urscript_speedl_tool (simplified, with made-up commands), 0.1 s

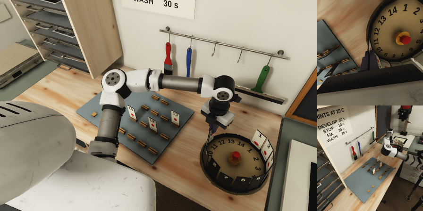R 183 662 464, 0 100 0, 68 0 -74, 2. Base. Camera 844, -4 74 67, 100 5 0

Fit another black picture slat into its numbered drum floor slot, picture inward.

speedl(in_tool([0.000, 0.000, 0.009, 0.00, 0.00, 0.00]), a=5)
rq_move(255)
set_base([0.000, 0.000, 0.00])
